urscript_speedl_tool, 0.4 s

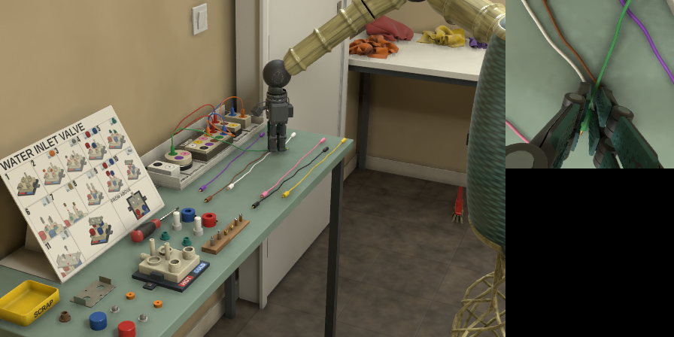R 72 886 2150, 0 100 0, -19 0 98, 10. Base. Camera 906, 0 41 91, 100 0 0

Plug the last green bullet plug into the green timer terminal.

speedl(in_tool([0.024, 0.007, -0.104, -0.07, 0.10, 0.07]), a=5)
rq_move(241)
set_base([0.000, 0.000, 0.000])
